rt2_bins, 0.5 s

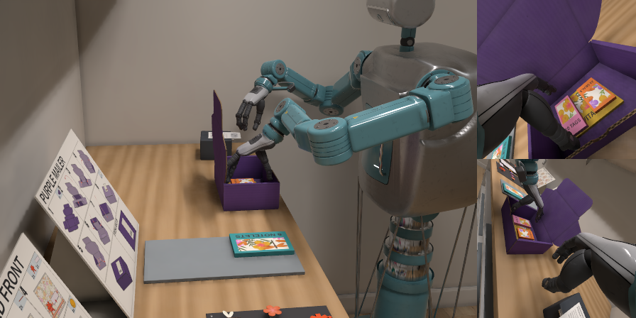R 449 -319 143, 16 14 -98, 73 65 21, 46, tips 15 16 124, 21 77 126, 4 77 125. L 499 -42 66, 2 0 -100, -100 2 -2, 96, tips 15 15 121, 21 -105 124, 4 -109 123. Base. Camera 763 1418 627, -15 -93 -32, -99 15 2

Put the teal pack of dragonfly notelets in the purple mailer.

0 128 128 128 128 128 128 133 128 128 128 128 128 128 128 128 128 123 179 164 127 128 79 0 128 128 128 128 128 128 128 128 128 128 128 128
